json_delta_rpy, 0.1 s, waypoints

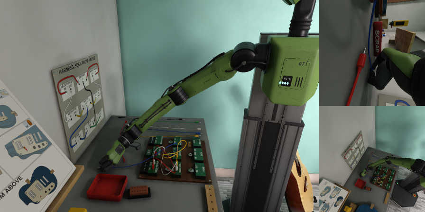R 382 -706 803, 40 -70 -60, 90 42 11, 0, tips 17 35 105, 19 55 108, 7 43 71, -10 40 63. Base. Camera 969 -171 1412, -85 -35 -38, -38 93 -2

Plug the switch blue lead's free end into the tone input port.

{"arm": {"position": {"x": -1.6, "y": -0.1, "z": 5.1}, "rotation": {"roll": 0.1, "pitch": 0.1, "yaw": -0.2}, "thumb": {"thumb_x": 0.9, "thumb_y": 4.5, "thumb_z": -1.6}, "index": {"index_x": 1.1, "index_y": -6.1, "index_z": -2.8}, "middle": {"middle_x": 0.0, "middle_y": 0.0, "middle_z": -3.6}, "ring": {"ring_x": 0.0, "ring_y": 0.0, "ring_z": -2.8}}, "base": {"forward": 0.0, "left": 0.0, "turn_left": -0.1}}
